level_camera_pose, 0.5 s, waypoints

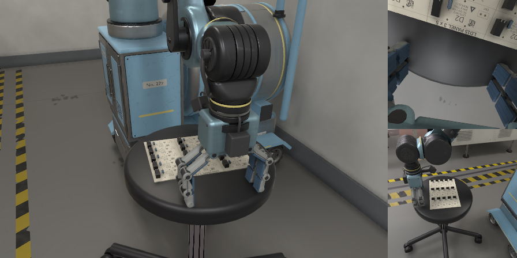R 58 367 438, -1 100 0, 95 1 32, 120. Camera 857, 1 48 88, 100 -2 0
R514592360499600500595501532120

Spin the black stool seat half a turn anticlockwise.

R525593365499600500575500566120
